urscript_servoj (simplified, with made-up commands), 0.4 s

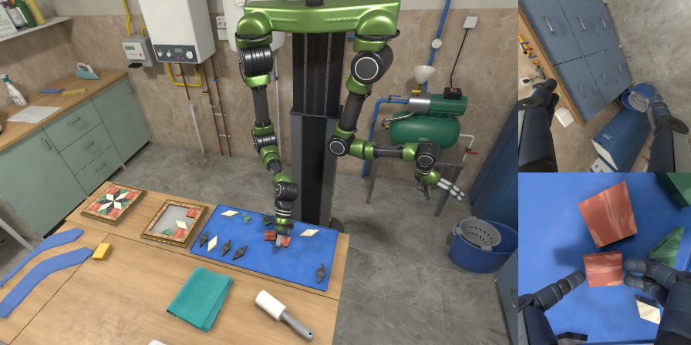R joints -32 1 94 -24 -62 -141, 482 -16 864, 0 0 -100, -100 3 0, 48, tips 0 -33 130, 12 32 130, -12 32 130. L joints 74 -18 123 -12 -100 -15, 156 585 951, 17 68 -71, -48 -58 -66, 126, tips 0 75 145, 12 -74 147, -12 -74 147. Torso joints 728. Base. Camera 1182 211 1874, -70 -30 -65, -32 94 -9
right: servoj([-0.5580, 0.0176, 1.6392, -0.4146, -1.0779, -2.4644])
right: rq_move(158)
right: set_thumb([0.000, -0.033, 0.130])
right: set_index([0.012, 0.032, 0.130])
right: set_middle([-0.012, 0.032, 0.130])
left: servoj([1.2980, -0.3071, 2.1554, -0.2153, -1.7447, -0.2680])
left: rq_move(0)
left: set_thumb([0.000, 0.075, 0.145])
left: set_index([0.012, -0.074, 0.147])
left: set_middle([-0.012, -0.074, 0.147])
set_torso([0.728])
set_base([0.000, 0.000, 0.0000])

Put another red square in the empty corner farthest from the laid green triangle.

right: servoj([-0.5588, 0.0175, 1.6379, -0.4155, -1.0765, -2.4626])
right: rq_move(179)
right: set_thumb([0.000, -0.028, 0.130])
right: set_index([0.012, 0.027, 0.131])
right: set_middle([-0.012, 0.026, 0.130])
set_base([0.000, 0.000, 0.0002])
